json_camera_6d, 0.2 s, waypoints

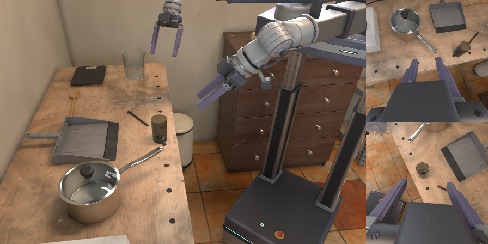R -72 -260 1122, -20 98 3, -92 -20 35, 80. L 50 -60 807, -65 52 55, 4 -70 71, 35. Camera 757, 0 -82 -58
{"right": {"position": [-0.072, -0.260, 1.122], "rotation": [-0.348, -0.039, -0.937, -0.916, -0.197, 0.349], "gripper": 0.080}, "left": {"position": [0.050, -0.060, 0.807], "rotation": [-0.759, -0.485, -0.434, 0.041, -0.701, 0.712], "gripper": 0.035}}

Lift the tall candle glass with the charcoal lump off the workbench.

{"right": {"position": [-0.072, -0.263, 1.104], "rotation": [-0.297, -0.127, -0.947, -0.931, -0.182, 0.316], "gripper": 0.080}, "left": {"position": [0.032, -0.107, 0.842], "rotation": [-0.678, -0.619, -0.398, 0.188, -0.668, 0.720], "gripper": 0.035}}
